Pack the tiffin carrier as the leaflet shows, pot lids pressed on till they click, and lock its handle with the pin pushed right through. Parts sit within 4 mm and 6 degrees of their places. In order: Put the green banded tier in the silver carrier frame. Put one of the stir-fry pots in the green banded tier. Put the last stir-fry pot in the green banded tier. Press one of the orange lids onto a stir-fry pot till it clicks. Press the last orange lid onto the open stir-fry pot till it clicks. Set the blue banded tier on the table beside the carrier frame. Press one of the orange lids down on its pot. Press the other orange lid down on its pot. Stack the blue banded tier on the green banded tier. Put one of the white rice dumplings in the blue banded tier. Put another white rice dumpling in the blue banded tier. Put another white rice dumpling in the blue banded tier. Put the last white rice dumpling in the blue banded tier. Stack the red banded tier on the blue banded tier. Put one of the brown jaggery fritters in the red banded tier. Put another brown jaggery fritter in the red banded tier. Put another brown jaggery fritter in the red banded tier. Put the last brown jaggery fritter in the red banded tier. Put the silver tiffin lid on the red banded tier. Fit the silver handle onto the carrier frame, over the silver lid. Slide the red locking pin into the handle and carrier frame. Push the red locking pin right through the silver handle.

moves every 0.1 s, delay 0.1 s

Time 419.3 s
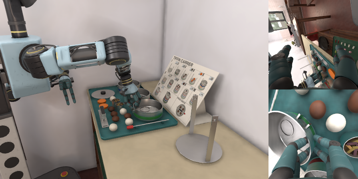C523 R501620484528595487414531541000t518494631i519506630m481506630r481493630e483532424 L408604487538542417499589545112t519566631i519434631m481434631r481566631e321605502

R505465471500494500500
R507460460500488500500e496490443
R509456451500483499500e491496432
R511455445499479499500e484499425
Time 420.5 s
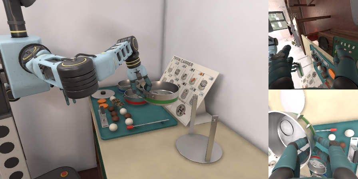C523 R511580438530595507406530483000t518494631i519506630m481506630r481493630e463538367 L408604487538542417499589545112t519566631i519434631m481434631r481566631e321605502

R527464441499475499500t501527481r500538468
R534470442499475499500e488513492
R541475444499475499500e497505498
R547482447499475499500
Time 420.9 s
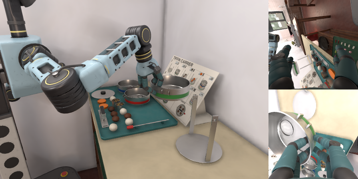C523 R521569419526595515415530457000t519494630i519506630m481506630r481493630e456545361 L408604487538542417499589545112t519566631i519434631m481434631r481566631e321605502

R552488450500475499500
R555493454500476498500
R555496457500478498500
R550499462499483497500
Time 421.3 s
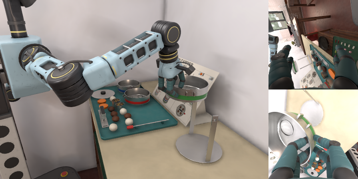C523 R538566404520595523430530435000t519494630i519506630m481506630r481493630e459541364 L408604487538542418499589545112t519566631i519434631m481434631r481566631e321605502

R543501468499489497500
R532505476499494497500
R522508483
R512507490
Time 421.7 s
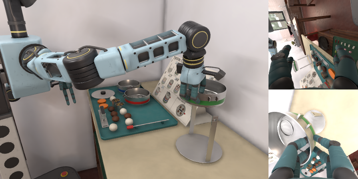C523 R551567394518595525440531426000t519494630i519506630m481506630r481493630e467533372 L408604487538542418499589545112t519566631i519434631m481434631r481566631e321605502

hold
hold
hold
Rt500527482
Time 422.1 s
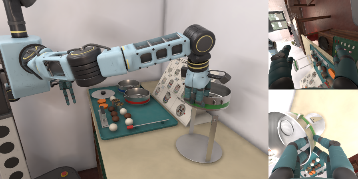C523 R554569392519595524440531426000t519494630i519506630m481506630r481493630e469532374 L408604487538542417499589545112t519566631i519434631m481434631r481566631e321605502

hold
hold
hold
R498498501
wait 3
R498501501
R498505501501499499500
R498511501
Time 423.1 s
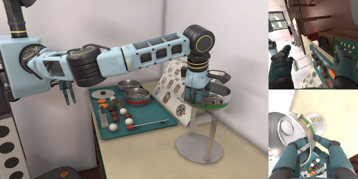C523 R554569392519595524440531426000t518494630i519506630m481506630r481493630e468533374 L408604487538542417499589545112t519566631i519434631m481434631r481566631e321605502

R498515500
R498518500
R498519500
R498519500
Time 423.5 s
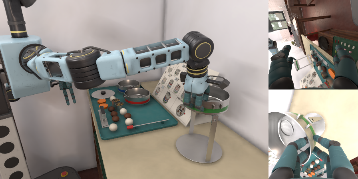C523 R554574392519595525441531426000t518494630i519506630m481506630r481493630e468534373 L408604487538542417499589545112t519566631i519434631m481434631r481566631e321605502

R498520500
R498524500
R498530500
R498536500
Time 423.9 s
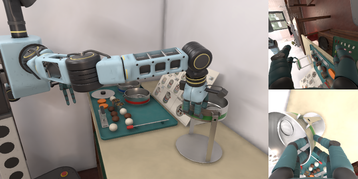C523 R554581392519595525441531426000t518494630i519506630m481506630r481493630e467536372 L408604487538542417499589545112t519566631i519434631m481434631r481566631e321605502

R498542500
R498546499t501527483r500538467
R498547499
R498546500
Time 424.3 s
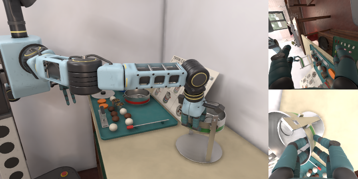C523 R554595392519595525441531426000t518494630i519506630m481506630r481493630e467539371 L408604487538542418499589545112t519566631i519434631m481434631r481566631e321605502

R498544500
R498540500
R498535499
R498529500
